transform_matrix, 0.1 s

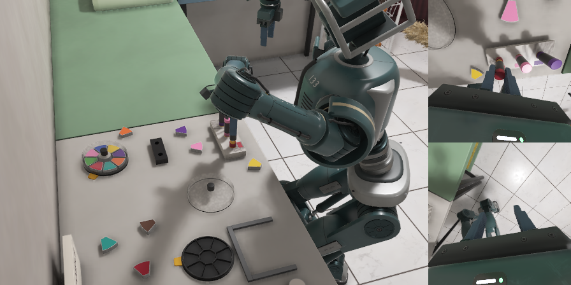R 305 -358 173, -1 0 -100, -20 -98 0, 60. L 332 76 90, 1 0 -100, 16 -99 0, 20. Base. Camera 128 1138 938, 18 -74 -64, -97 -24 0
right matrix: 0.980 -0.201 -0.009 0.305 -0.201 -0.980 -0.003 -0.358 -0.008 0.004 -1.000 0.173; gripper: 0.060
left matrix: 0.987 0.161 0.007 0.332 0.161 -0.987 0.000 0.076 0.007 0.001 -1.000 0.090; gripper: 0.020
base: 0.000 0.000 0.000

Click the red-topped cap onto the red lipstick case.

left matrix: 0.987 0.160 0.007 0.331 0.160 -0.987 0.000 0.077 0.007 0.001 -1.000 0.089; gripper: 0.012
